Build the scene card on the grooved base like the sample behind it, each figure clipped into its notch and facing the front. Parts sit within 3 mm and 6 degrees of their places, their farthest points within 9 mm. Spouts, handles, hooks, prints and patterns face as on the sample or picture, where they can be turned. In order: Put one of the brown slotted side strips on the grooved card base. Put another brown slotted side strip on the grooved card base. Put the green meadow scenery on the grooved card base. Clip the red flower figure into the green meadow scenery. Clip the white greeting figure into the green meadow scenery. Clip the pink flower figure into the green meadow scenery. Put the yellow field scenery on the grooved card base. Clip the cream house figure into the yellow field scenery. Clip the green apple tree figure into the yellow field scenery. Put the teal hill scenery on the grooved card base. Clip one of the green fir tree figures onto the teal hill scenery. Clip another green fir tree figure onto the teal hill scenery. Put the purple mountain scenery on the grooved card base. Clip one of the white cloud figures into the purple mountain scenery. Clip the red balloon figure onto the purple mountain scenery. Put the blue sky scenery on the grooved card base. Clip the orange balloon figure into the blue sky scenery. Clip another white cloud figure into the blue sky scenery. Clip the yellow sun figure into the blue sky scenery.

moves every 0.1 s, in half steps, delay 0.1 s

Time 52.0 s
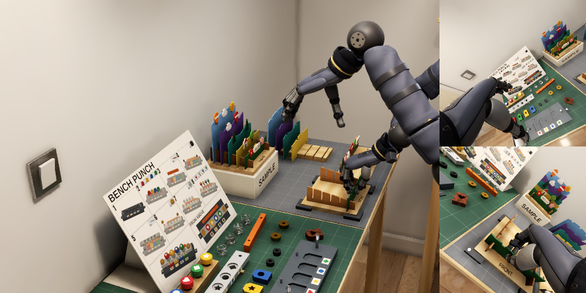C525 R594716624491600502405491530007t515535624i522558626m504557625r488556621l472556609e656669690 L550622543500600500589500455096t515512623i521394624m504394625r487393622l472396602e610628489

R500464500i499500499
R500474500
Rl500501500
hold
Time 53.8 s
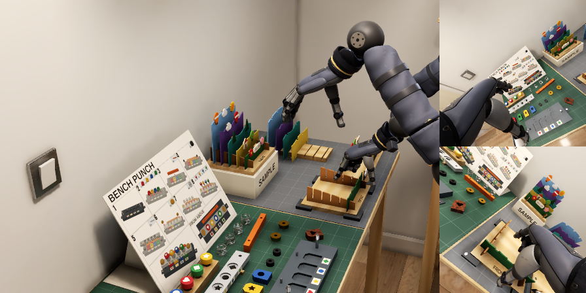C525 R594708624491600502405491530066t515490624i515600626m506543574r490540568l479538562e654667691 L550622543500600500589500455096t515512623i521394624m504394625r487393622l472396602e610628489

R511482518498502499500t500512500i500493499
R517482531499504497500t500511500i500491500
R521486543499506497500t500512500i500488500
R526490553499506497500t500511500i500489500e525490544
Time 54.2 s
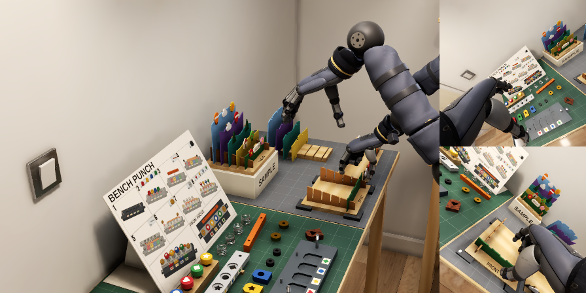C525 R597704629492600502406492532041t515508625i515585626m506543574r490540566l479539560e655666694 L550622543500600500589500455096t515512623i521394624m504394625r487393622l472396602e610628489

R531496559499506496500t500510500i500489500
R530498561499506496500t500509500i500487500
R531500559499506496500t500509500i500488500
R531502559499506496500t500509500i500493500e543484548
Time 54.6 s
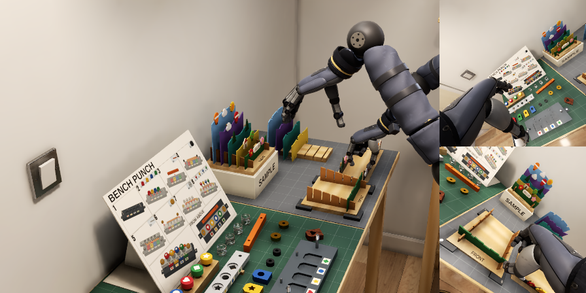C525 R603703642495600501407495537020t515521625i515569626m506543574r490540566l479539560e663664705 L550622543500600500589500455096t515512623i521394624m504394625r487393622l472396602e610628489

R531506559499504496500t501503499i501495499e545480549
R530508561499504497500t500501500i500499500e548482546
R530510561499506497500t500502499i500497499e549482542
R530510561499506496500t500507499i500494498m500500498r500500498l500500499
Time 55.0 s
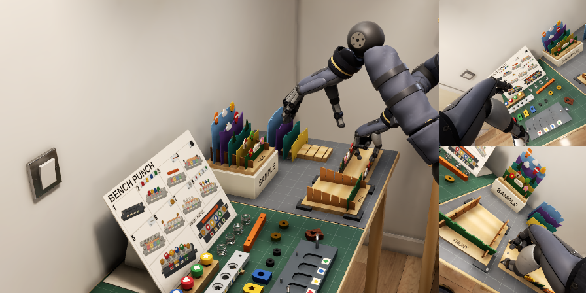C525 R610704655497600500408497540012t515526624i515564626m506543574r490540566l479539560e673660715 L550622543500600500589500455096t515512623i521394624m504394625r487393622l472396602e610628489

R530512556499506496500t500501500i500500499m500501500r501500500l500499500
R528514554t500502500i500498500m500501500r500500499l500500499
R524516546501502498500t501505499i501495499m500500498r500501498l500500498
R519516538t501509498i502491498m500500497r500500497l501500497
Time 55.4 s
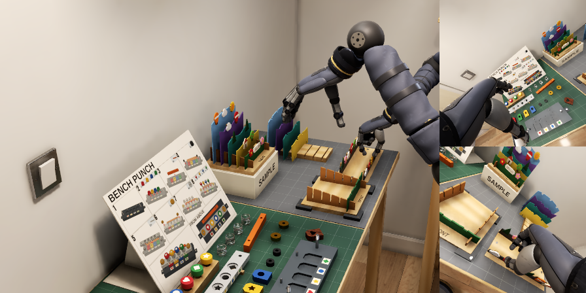C525 R616707666500600500410500543008t515530624i516561624m506544574r490540565l479539559e684656723 L550622543500600500589500455096t515512623i521394624m504394625r487393622l472396602e610628489

R513516525t499498501i499505501m500500501r500500502l500500501
R506514513r500500502l500500502
R503508505r500500502
R501504503r500500501
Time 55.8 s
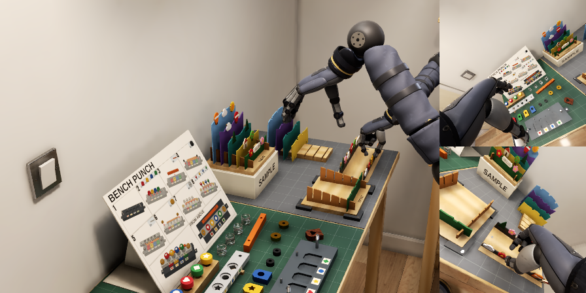C525 R619710672500600500410500544006t515532624i516561625m506544573r490540565l478539559e690654726 L550622543500600500589500455096t515512623i521394624m504394625r487393622l472396602e610628489

Rt500499500
hold
hold
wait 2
R497514501e496498499
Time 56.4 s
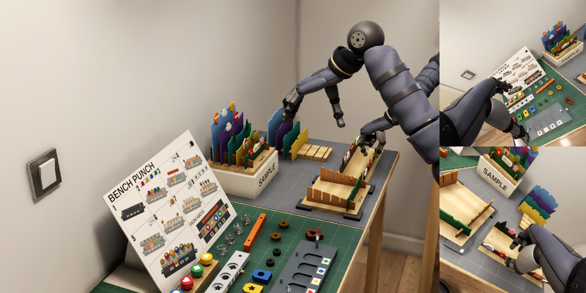C525 R619711673500600500410500544009t515530624i515563625m506544574r490540566l478539559e691654726 L550622543500600500589500455096t515512623i521394624m504394625r487393622l472396602e610628489

R496528501e497504497
R494538500499502502500e499512491
R496542501t500505500i500497500
R497536501i500496500
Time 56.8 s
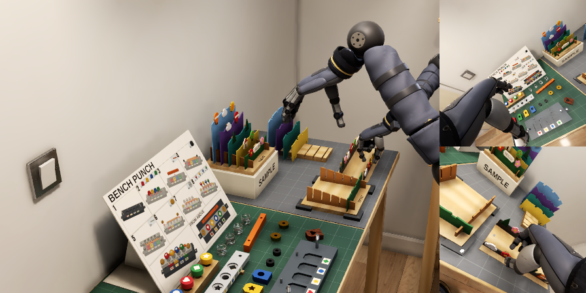C525 R618717673500600500410500544009t515530624i515563625m506544574r490540566l478539559e690655725 L550622543500600500589500455096t515512623i521394624m504394625r487393622l472396602e610628489

R500526500t500505500i500496500
R502514501t500505500i500496500
Rt500505500i500496500
Rt500505500i500495500
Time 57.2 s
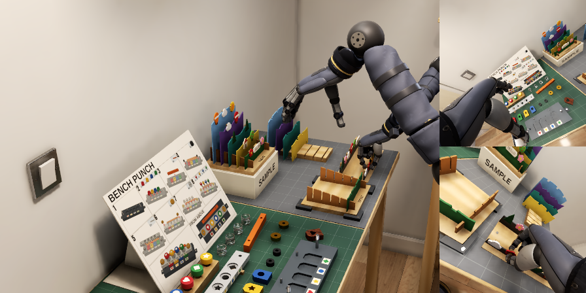C525 R618722673500600500410500544000t515536625i516559626m506544574r490540566l478539559e691657724 L550622543500600500589500455096t515512623i521394624m504394625r487393622l472396602e610628489

R500500500t500503499i500497499
R500498500t501507497i501493497m500499498r500500498l501500499
R499484497t501511495i502489495m500500497r500500497l501500497
R495466490t501511496m500500497r500500497
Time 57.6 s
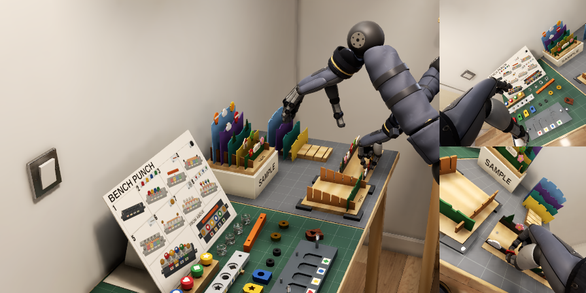C525 R618721673500600500410500544000t515537624i516557625m506544573r490540565l479539559e691657724 L550622543500600500589500455096t515512623i521394624m504394625r487393622l472396602e610628489

R482458465m500500497r500500497l501500497
R469458435502500501500i502490497m500500497r500500497e435522467
R459462414501502503500m500500497r500500497l500500498e416532448
R454470406501502503500e413536433
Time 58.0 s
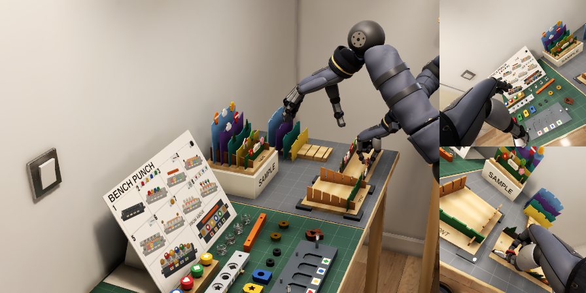C525 R614714665499600500410499544000t515537624i516557625m507544569r490540561l479539555e684659720 L550622543500600500589500455096t515512623i521394624m504394625r487393622l472396602e610628489

R452476404501502503500m500500497r500500497l500500498e415534421
R453480402503502503500e419528414
R453486402t502511497m500500497r500501498l500501498e425522409
R453490402501500503500e432516407
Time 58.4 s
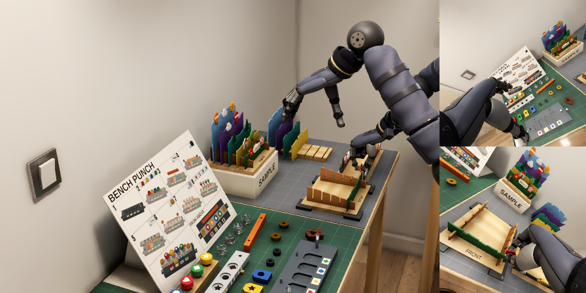C525 R603708641497600502411496546000t515538624i517557625m507544566r491540558l479539553e665666704 L550622543500600500589500455096t515512623i521394624m504394625r487393622l472396602e610628489

R456498405501502503500m500501498r499501499l500501499e442512409
R459504414e454506417
R470512439499500502500
R484518467i501489496m500500499r500501499l500501499
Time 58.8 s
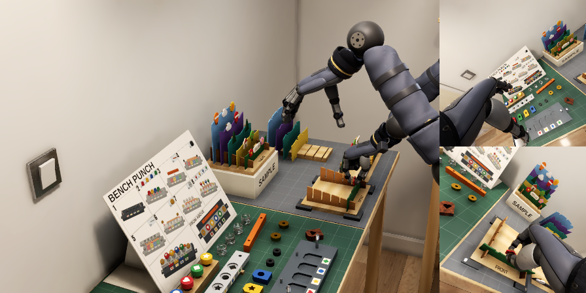C525 R594707623496600503412495547000t515538624i517557625m507545564r490541557l479540552e652669683 L550622543500600500589500455096t515512623i521394624m504394625r487393622l472396602e610628489

R494514487
R499508496
Rr500502499
hold
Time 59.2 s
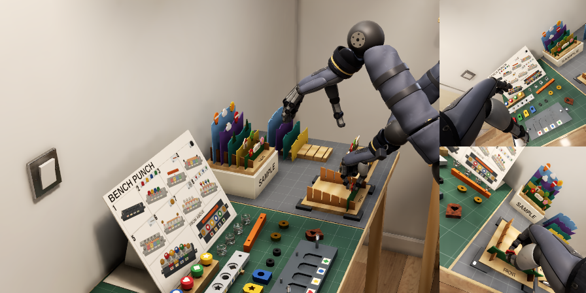C525 R592710618496600503412495547000t515538624i516557625m507545563r490542556l478541551e651669679 L550622543500600500589500455096t515512623i521394624m504394625r487393622l472396602e610628489

hold
hold
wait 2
R502502501502502501500
R502506501501504503500
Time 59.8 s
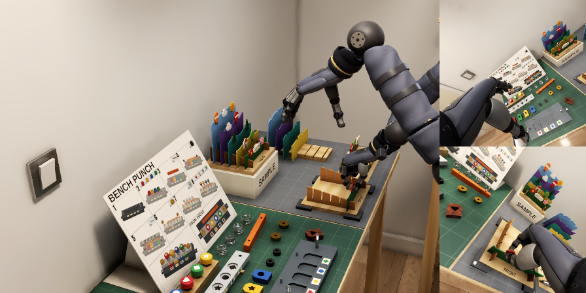C525 R592710618495600503412495547000t515538624i516557625m507545563r490543556l478541551e651669679 L550622543500600500589500455096t515512623i521394624m504394625r487393622l472396602e610628489

R502508501
R501508503
R499508502
R497508501
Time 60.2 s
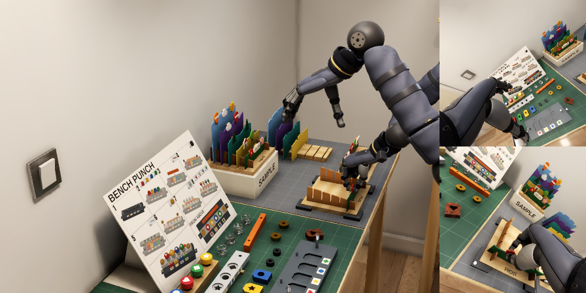C525 R592712618494600503413493548000t515538624i516557625m507545563r490543556l478541551e651670678 L550622543500600500589500455096t515512623i521394624m504394625r487393622l472396602e610628489

R498510499
R500514500
hold
hold
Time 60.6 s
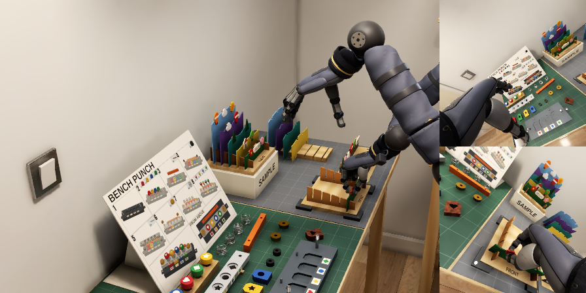C525 R592714618494600503413493548000t515538624i516557625m507545563r490543556l478541551e652671678 L550622543500600500589500455096t515512623i521394624m504394625r487393622l472396602e610628489

hold
hold
hold
hold
R500506500t502514495i502486495
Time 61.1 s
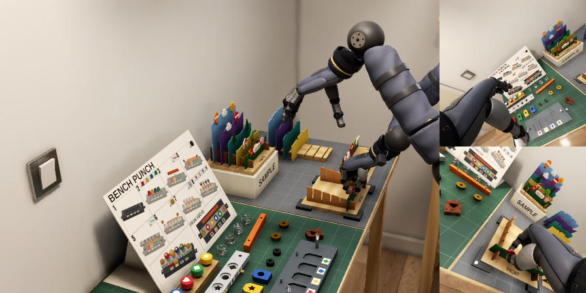C525 R592714618494600503413493548000t515538624i516557625m507545563r490543556l478541551e652671678 L550622543500600500589500455096t515512623i521394624m504394625r487393622l472396602e610628489

R500510500t502515494
R500514500
R500518500
hold
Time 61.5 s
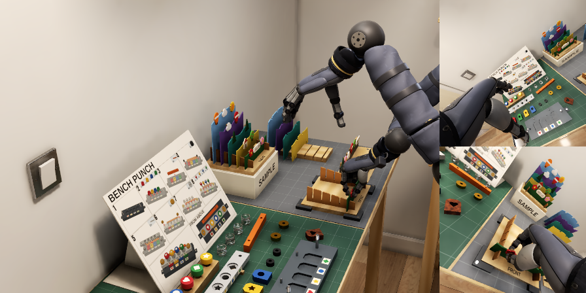C525 R592716618494600503413493548000t515538624i516557625m507545563r490543556l478541551e653671678 L550622543500600500589500455096t515512623i521394624m504394625r487393622l472396602e610628489

Ri503485494
hold
hold
R501504503t501507498i500493498
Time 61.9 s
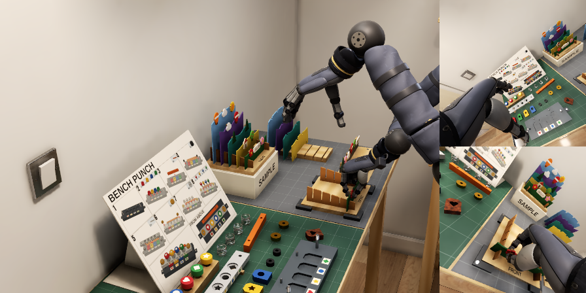C525 R592717618494600503413493548000t515538624i517557625m507545563r490543556l478541551e653671677 L550622543500600500589500455096t515512623i521394624m504394625r487393622l472396602e610628489

R500502500t500501500i499500500
R500502500t499499500i499502500
Rt500498500i500503500
Rt500497500i500503500
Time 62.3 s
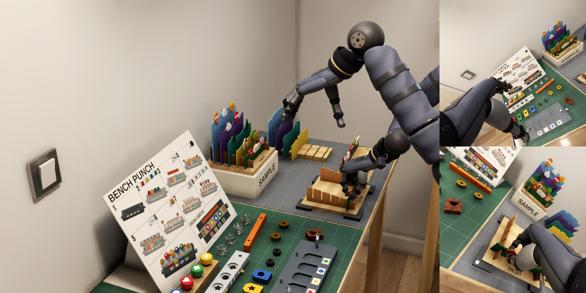C525 R592717618494600503413493548001t515536624i516559625m507545563r490543556l478541551e653671677 L550622543500600500589500455096t515512623i521394624m504394625r487393622l472396602e610628489

Rt500494500i499505500m500500502r500499502l500499501
R501498503m500497504r500496504l501498505
R503488509m500500505r500499505l500499504e494492513
R506474521m500498505r500499503l500499503
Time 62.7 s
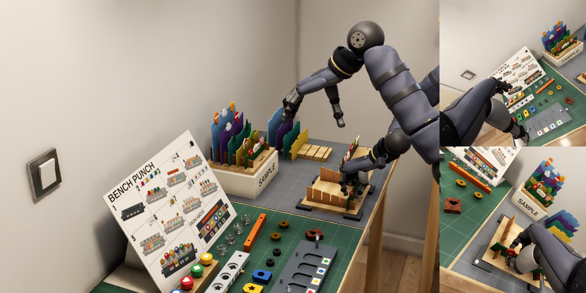C525 R592716619494600503413494548008t514531624i515564625m507543566r490541559l478540554e653672678 L550622543500600500589500455096t515512623i521394624m504394625r487393622l472396602e610628489

R512468546t501499500m499500507r500501504l501499504
R521468570501498498500l501499504
R525472589499498497500r500501503
R527478596499498497500m500501502r500500502e539476589
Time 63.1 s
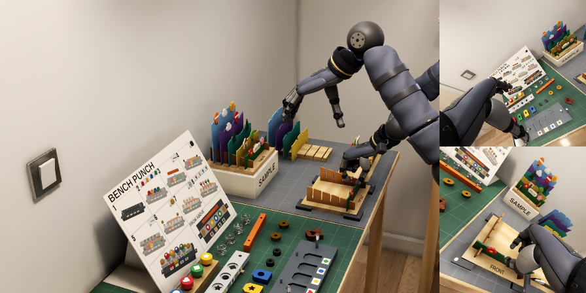C525 R594710628495600503412494548009t515530624i515565626m506543572r490541563l479539558e655669688 L550622543500600500589500455096t515512623i521394624m504394625r487393622l472396602e610628489

R526482598499498497500l500500501e546470589
R526484598r500499501e553470586
R528486598499498497500e561468582
R528488598r500499501e567462577
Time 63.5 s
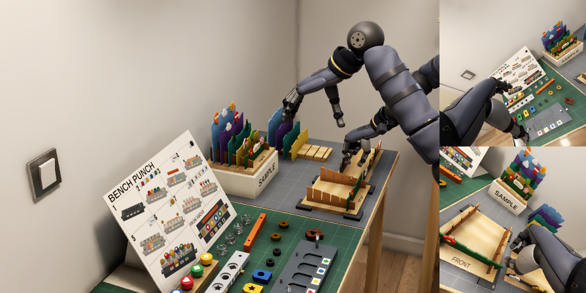C525 R601706652496600502412496546009t515530624i515565626m506544574r490541565l479539560e665663707 L550622543500600500589500455096t515512623i521394624m504394625r487393622l472396602e610628489

R527490600e569456570
R527492600499498497500e573452565
R528494598e575450559
R528496598499498497500e576446551
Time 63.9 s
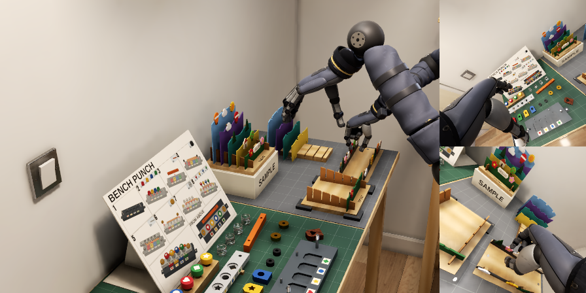C525 R607703675498600501411497545009t515530624i515565626m506544574r490540566l479539560e681654723 L550622543500600500589500455096t515512623i521394624m504394625r487393622l472396602e610628489

R528498598e576444543
R527498600
R527502600499498497500
R528504598
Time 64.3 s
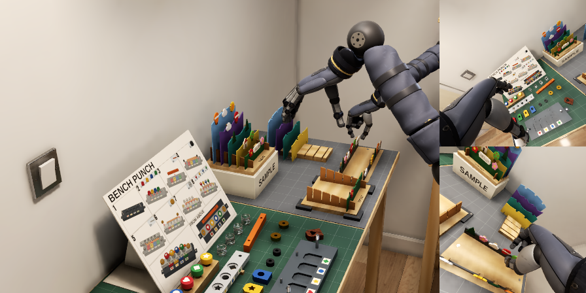C525 R613703696499600501410499544009t515530624i515565626m506544574r490540566l479539560e698642733 L550622543500600500589500455096t515512623i521394624m504394625r487393622l472396602e610628489

R525508595
R524512584
R517516561
R509518535
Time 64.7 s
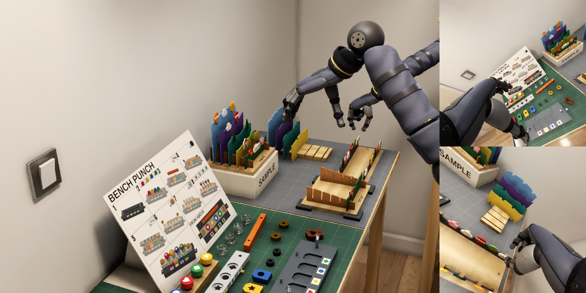C525 R619705716500600500410500544009t515530624i515565626m506544574r490540566l479539560e711632736 L550622543500600500589500455096t515512623i521394624m504394625r487393622l472396602e610628489

R505512516
R502506507
hold
hold
